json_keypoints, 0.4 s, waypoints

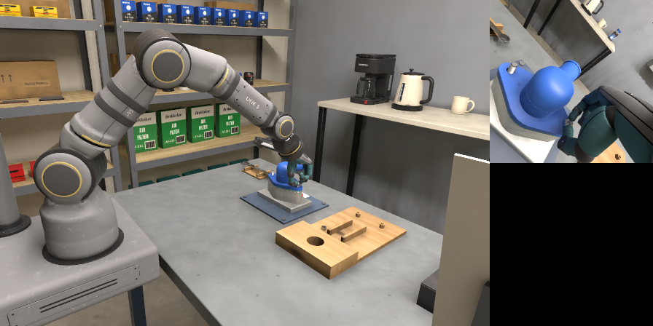R 595 -72 893, 0 0 -100, 100 2 0, 3, tips 14 28 89, 15 50 92, 5 38 63. Base. Camera -43 -661 1266, 57 75 -34, 80 -60 2
{"arm": {"points": [594.8, -71.9, 1012.7, 583.3, -72.0, 892.7, 606.5, -71.7, 892.7], "thumb": [13.8, 27.9, 89.4], "index": [15.2, 49.6, 91.9], "middle": [5.4, 37.9, 62.9]}, "base": [0.0, 0.0, 0.000]}

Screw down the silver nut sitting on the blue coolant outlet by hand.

{"arm": {"points": [594.8, -71.8, 1011.8, 580.0, -71.9, 891.8, 609.6, -71.5, 891.8], "thumb": [12.1, 24.3, 89.9], "index": [18.0, 54.4, 91.9], "middle": [5.4, 37.5, 62.4]}}
